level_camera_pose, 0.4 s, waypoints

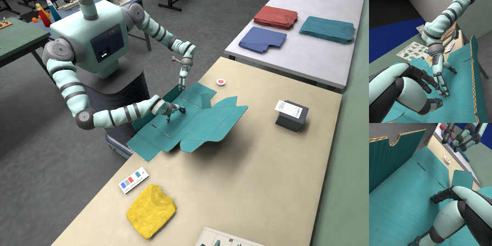R -80 787 654, 3 100 1, 77 -3 63, 81, tips 12 -12 102, 18 88 105, 5 92 105. L -44 692 779, -15 93 -35, 3 36 93, 22, tips 12 -23 104, 20 -57 107, 2 -57 106. Base. Camera 1579, -3 79 61, 100 4 0
R480697413503600501577497563081t500500500i500500500m500500500 L489673445485593465503536593022t500500500i500500500m500500500 B500500500

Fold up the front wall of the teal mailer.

R480699413502600501578498563074t506507502i500501500m498492502 L511671441491594468541533585033t500506500i499495499m501495499
